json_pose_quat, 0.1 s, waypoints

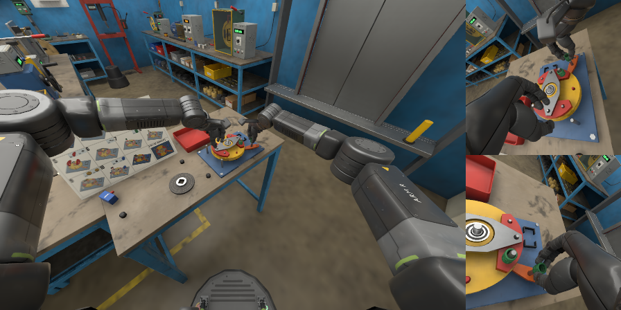R 683 -98 81, 2 3 -100, 98 19 2, 12, tips 15 32 124, 24 58 125, 6 59 125, -10 43 56, -22 42 51. L 569 63 155, 1 -1 -100, -92 38 -1, 27, tips 15 -26 125, 24 -68 126, 6 -68 125, -10 -41 66, -22 -39 59. Base. Head 0 45. Camera 76 0 577, 70 0 -71, 0 -100 0
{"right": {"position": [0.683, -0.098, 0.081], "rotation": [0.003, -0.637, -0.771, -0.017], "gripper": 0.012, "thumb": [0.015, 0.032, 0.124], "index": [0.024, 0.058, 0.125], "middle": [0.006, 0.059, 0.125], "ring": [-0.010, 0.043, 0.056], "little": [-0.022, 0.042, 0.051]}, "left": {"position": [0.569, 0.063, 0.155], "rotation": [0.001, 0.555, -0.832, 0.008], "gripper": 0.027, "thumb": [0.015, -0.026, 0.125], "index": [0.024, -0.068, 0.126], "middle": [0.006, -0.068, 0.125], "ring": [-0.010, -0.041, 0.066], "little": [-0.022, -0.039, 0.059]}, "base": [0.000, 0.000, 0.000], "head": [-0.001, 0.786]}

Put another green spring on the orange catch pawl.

{"right": {"position": [0.683, -0.099, 0.064], "gripper": 0.001, "thumb": [0.014, 0.044, 0.120], "index": [0.022, 0.051, 0.123], "middle": [0.006, 0.052, 0.121], "ring": [-0.011, 0.043, 0.056]}, "left": {"position": [0.569, 0.064, 0.155], "middle": [0.006, -0.067, 0.125], "ring": [-0.010, -0.041, 0.067], "little": [-0.021, -0.039, 0.059]}, "base": [0.000, -0.001, -0.001], "head": [-0.005, 0.786]}
